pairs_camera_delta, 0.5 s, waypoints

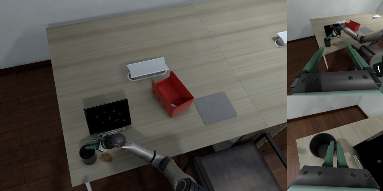R -294 268 1329, -76 24 60, 15 -83 53, 8. L -240 470 899, 11 -56 82, 99 5 -10, 80. Camera 1372, 6 -53 -85

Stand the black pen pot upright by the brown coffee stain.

R: position x=+0 y=+0 z=+0 rotation rx=+0.0 ry=-0.1 rz=+0.0 grip=+30 | L: position x=+0 y=+0 z=+0
